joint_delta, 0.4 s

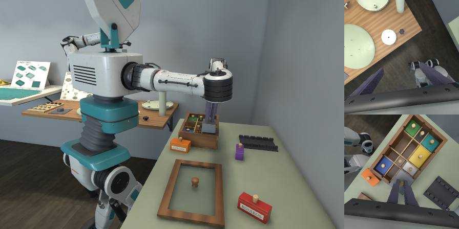R joints 77 93 -68 124 98 -91 -24, 334 -387 135, 5 9 -99, 83 -55 -1, 15. L joints 141 66 -113 113 -63 104 -134, 359 320 276, 0 0 -100, 0 -100 0, 128. Torso joints 324. Camera -531 -839 480, 74 59 -32, 62 -78 2

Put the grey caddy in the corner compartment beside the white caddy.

R477509482506480536494485
